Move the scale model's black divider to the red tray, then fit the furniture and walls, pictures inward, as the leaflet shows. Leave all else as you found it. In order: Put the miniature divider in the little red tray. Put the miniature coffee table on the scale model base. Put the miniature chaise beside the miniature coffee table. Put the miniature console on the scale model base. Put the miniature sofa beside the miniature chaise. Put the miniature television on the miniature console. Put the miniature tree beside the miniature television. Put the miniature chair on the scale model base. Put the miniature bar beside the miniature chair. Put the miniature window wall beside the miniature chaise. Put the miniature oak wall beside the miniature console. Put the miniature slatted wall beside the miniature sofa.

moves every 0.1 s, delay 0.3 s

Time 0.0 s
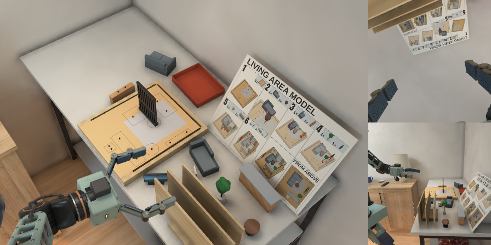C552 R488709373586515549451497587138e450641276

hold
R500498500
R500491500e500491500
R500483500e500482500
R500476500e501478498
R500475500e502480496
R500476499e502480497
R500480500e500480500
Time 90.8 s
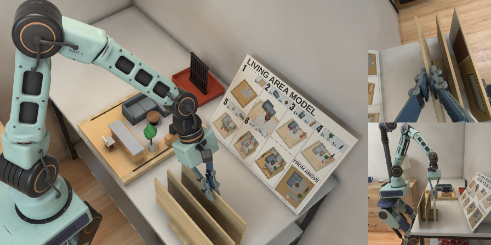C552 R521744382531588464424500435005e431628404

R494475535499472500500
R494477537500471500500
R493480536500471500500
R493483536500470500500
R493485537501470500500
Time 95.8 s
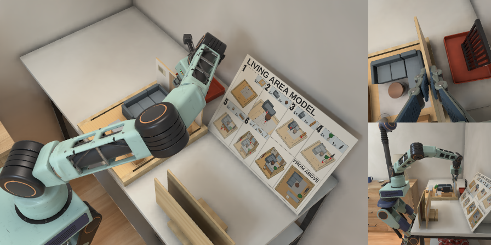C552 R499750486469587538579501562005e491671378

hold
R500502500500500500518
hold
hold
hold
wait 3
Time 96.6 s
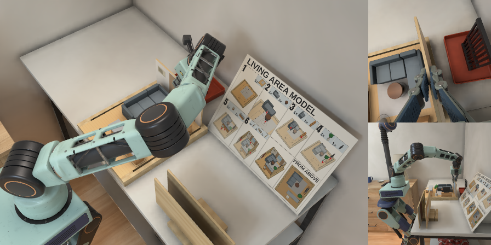C552 R499751486469587538579501562008e491672378

hold
R501493498
R503482496
R505469491
R507458485
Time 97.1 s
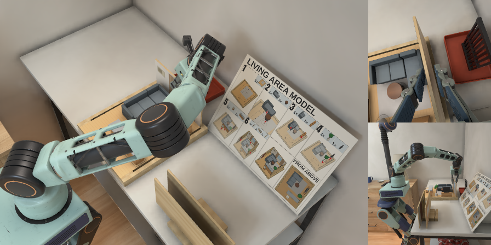C552 R499750486469587538579501562024e491671378

R508457473499500500500
R508464459
R507475449496499497500
R507484443492499494500
R505491443489500492500e472472476
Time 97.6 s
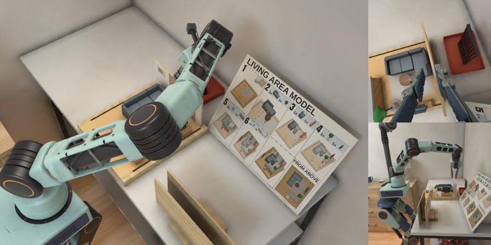C552 R502732476470588538579500561024e487665372

R506495441487500491500e469471480
R505497441486500490503
R505500442485499489500
R505502442484500488500
R505503441483500488500
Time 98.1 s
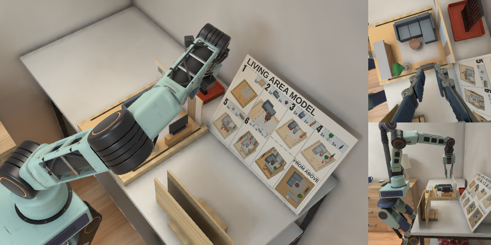C552 R506725442485597521579500561026e470649354

R505505441483500489500
R505507441484500489500
R505508441485500489500
R505510441486500490500
R505513443488500491500
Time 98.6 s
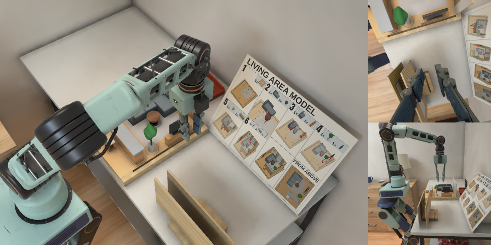C552 R508726414504600495579500561027e455639350

R505516443491500493500
R504517452494500496500
R503520464
R502517480
R501508491
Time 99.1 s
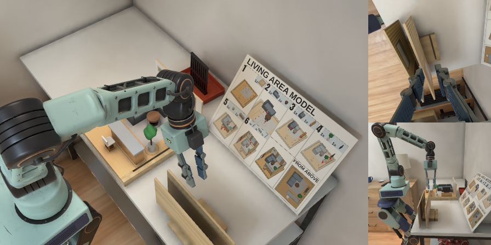C552 R510734381520595474579500561027e437632345

hold
hold
hold
R501515498
R503528497
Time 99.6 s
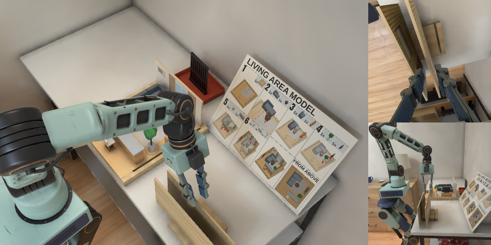C552 R511739376520594474579500561027e437633343

R504530497
R502524497
R501516498
R501508499
hold
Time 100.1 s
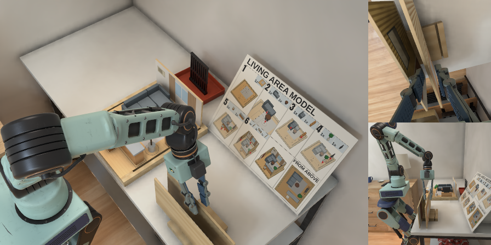C552 R512750374520594473579501561027e445636342

hold
R500500500500500500473
hold
hold
hold
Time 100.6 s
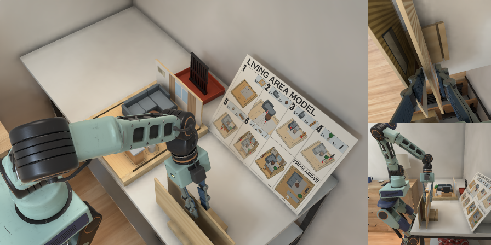C552 R512752374520594473579500561027e446637342

hold
hold
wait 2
R500496500
R500490501500499500500
R499480502500497500500
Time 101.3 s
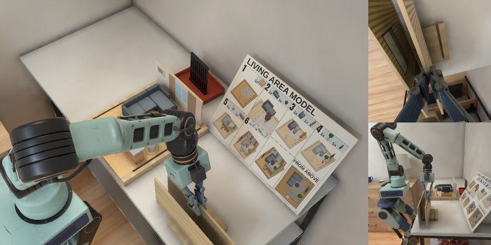C552 R512752374520594473579500561005e446637342

R498472506500494499500
R493472519499486499500
R488478533499478500500
R486486540499473500500
R487493540500471499500
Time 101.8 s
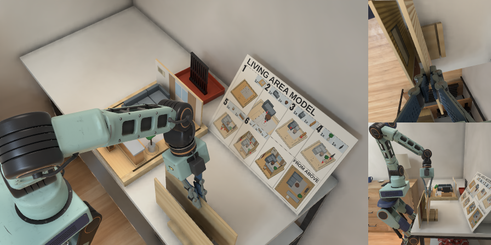C552 R511741378524594476572500570005e438633342

R487497539500470499500
R487498539500470500500e509509487
R487499538500471500500e513511486
R487501537501471499500
R487502538501470499500
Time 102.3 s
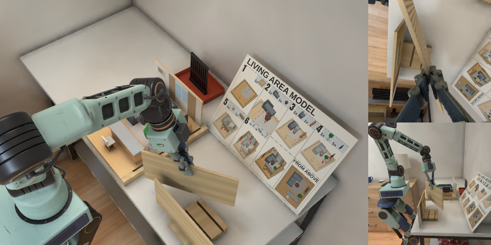C552 R504737399535593491525500597005e437634339

R487503538500470499500
R486504539500470500500e523514496
R486505540501471500500e526515498
R486507539502474499500e526513504
R487508536501479499500
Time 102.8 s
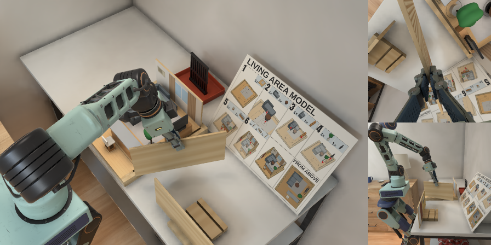C552 R497738420536593511470501595005e446640335

R490508526501485500500
R495507516501491500500
R498504507501496500500
hold
hold
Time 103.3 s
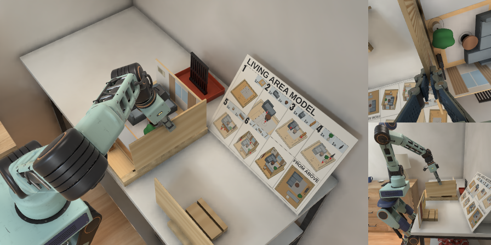C552 R491743436531592524439500579005e456644339

hold
R497501501
R495502502
R495502503
R497502502
R498503501
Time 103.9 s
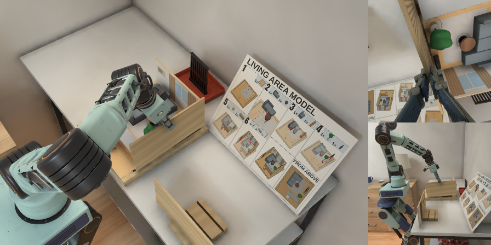C552 R490743437530592524438499579005e457644340

R499504500
R500504499
R500504499
R498503499
R497502498
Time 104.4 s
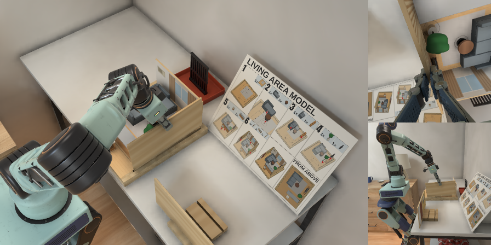C552 R489745438530592524438500579005e457643342

R500503500499500502500
R503506502498500503500
R503507502498500503500
R502506502499500502500
R501505501
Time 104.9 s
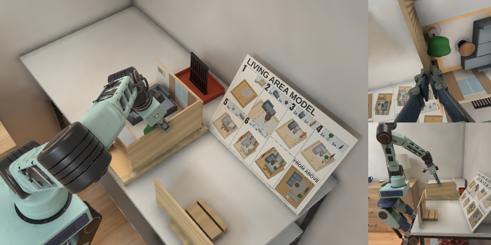C552 R489747437530592524438499579005e458643342

R501505500
R500503500
hold
hold
hold
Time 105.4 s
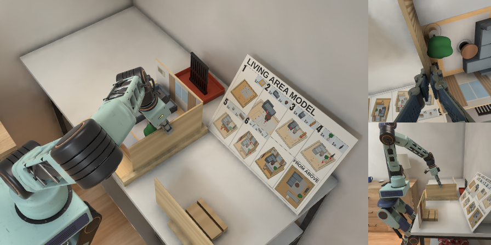C552 R490750438526594522438499579005e461645345

R500501500500500500518
hold
hold
hold
hold
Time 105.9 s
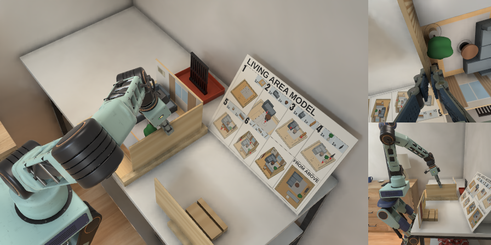C552 R490751438526594522438499579017e461645345

hold
R499493499
R497480497
R496465495500501500500e487500482
R495451492499503500500e484501478
R498453481498508503500e481500479
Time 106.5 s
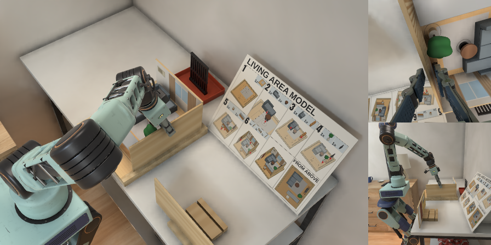C552 R489747438526594522438499579024e459644343

R504467465496517506500e480498481
R510481455496524508500
R512490453496527509500
R511495454496528510500
R511498455496528511500
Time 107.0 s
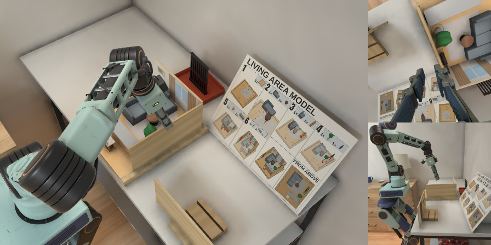C552 R490727424524596513458498591024e449644332

R511500457498528511503
R511501458499529511500e492500494
R511502459500529511500e494502493
R512504459501528510500e494503492
R511506459502528510500
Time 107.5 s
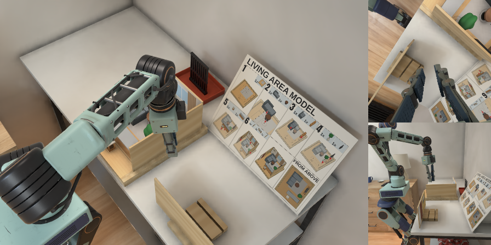C552 R495726402509600502504498600027e442643329

R511507458503528509500
R512510458504527508500
R512515457505526508500
R510520462505523507500
R507524474504518505500
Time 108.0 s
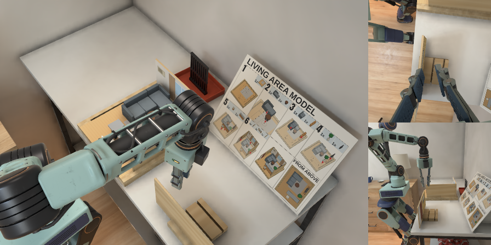C552 R502729378490599508558499581027e438646322

R503520485502511502500
R501510494500505500500
R500502499
hold
hold
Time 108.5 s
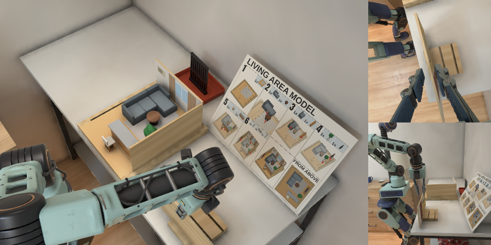C552 R505739365485597519579500561027e437652315

R499514502
R498527503
R499530503
R499523502
R499515502
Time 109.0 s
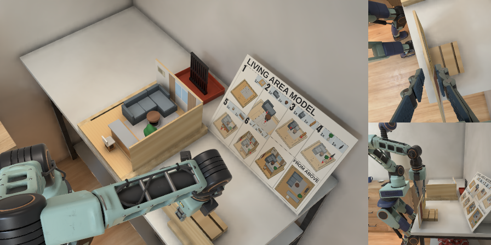C552 R504745366485597518579501561027e439654315

R499508501
R500503500
hold
hold
R500500500500499500473
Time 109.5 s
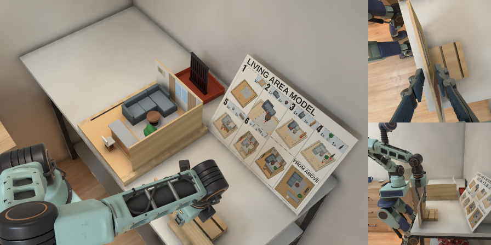C552 R504752367486597518579500561027e441656313

hold
hold
hold
hold
hold
hold
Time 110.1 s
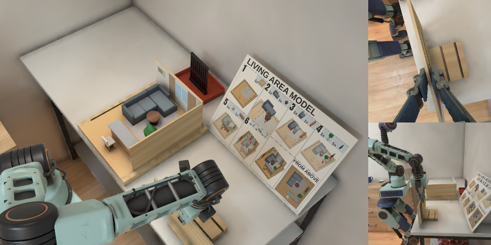C552 R504752367485597518578500562006e441656313

hold
R500496500
R500490500
R500480499
R500469500
R499455500
R499443501
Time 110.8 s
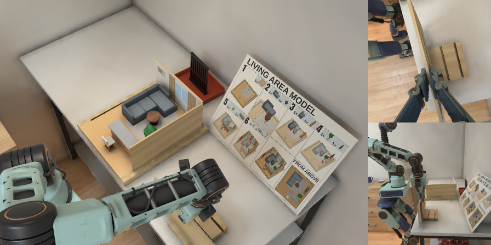C552 R504750367486597518578500562005e441656314

R496441507
R493445516
R486456532
R479469545
R476478553
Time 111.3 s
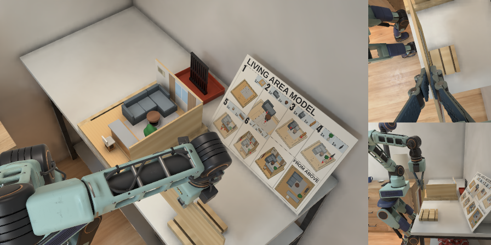C552 R503725367486597518579500562005e434648318

R475483556
R474487557
R473490556501501501500
R474493556501504500500
R475495556501507500500
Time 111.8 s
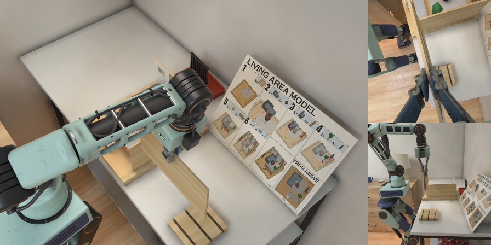C552 R492708394486598517578501562005e430636332

R475497556502513501500
R475498555502519501500
R476500553501523500500
R477502551501524500500
R478505550502525500500
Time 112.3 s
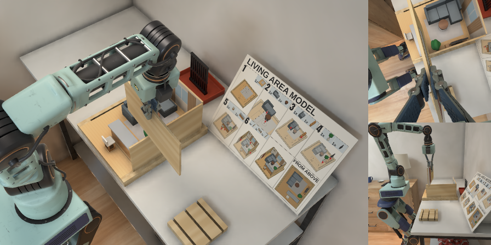C552 R478705424488597520587501550005e426628348

R479506548502526500500
R479508547501527500500
R479510546501527500500
R480513545502527500500
R481516544502527500500
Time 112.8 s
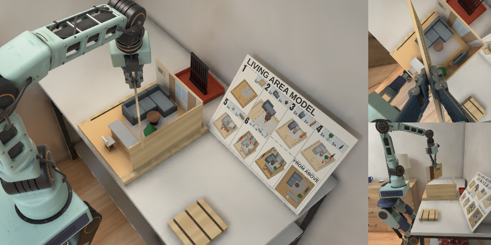C552 R467707448498597523599500511005e419623361

R481520543502526500500
R481525542501526500500
R483531539501525500500
R485537536502524499500
R489542527502522499500e483510545
